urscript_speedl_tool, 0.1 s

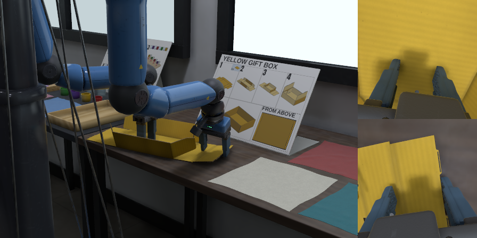R 119 529 1426, 10 93 34, 88 8 -47, 67. L -107 539 1545, 0 100 0, -49 0 -87, 50. Base. Camera 553, 0 29 96, 100 -1 0

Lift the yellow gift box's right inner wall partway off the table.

speedl(in_tool([0.006, -0.018, -0.004, -0.06, 0.01, 0.17]), a=5) # right
rq_move(74) # right
speedl(in_tool([0.000, 0.000, 0.000, 0.00, 0.00, 0.00]), a=5) # left
rq_move(118) # left
set_base([0.000, 0.000, 0.00])
